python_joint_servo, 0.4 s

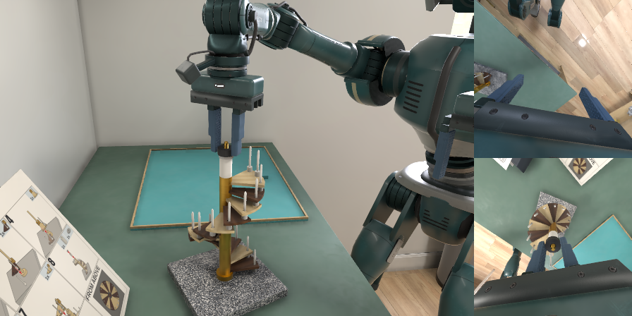R joints 112 18 -109 56 -67 92 11, 587 -153 296, 0 0 -100, 41 -91 0, 29. L joints 98 47 -75 116 -76 106 -107, 379 174 292, 0 0 -100, 0 100 0, 110. Torso joints 362. Base. Camera 936 307 504, -59 -72 -37, -78 62 2
right.servo_j([1.957, 0.323, -1.898, 0.986, -1.163, 1.611, 0.184])
right.gripper.move(0.029)
left.servo_j([1.704, 0.815, -1.303, 2.033, -1.320, 1.852, -1.875])
left.gripper.move(0.110)
torso.move(0.362)
base.move(0.000, 0.000, 0.000)

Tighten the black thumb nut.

right.servo_j([1.987, 0.312, -1.962, 0.987, -1.108, 1.588, 1.055])
right.gripper.move(0.018)
left.servo_j([1.704, 0.816, -1.303, 2.035, -1.319, 1.851, -1.873])
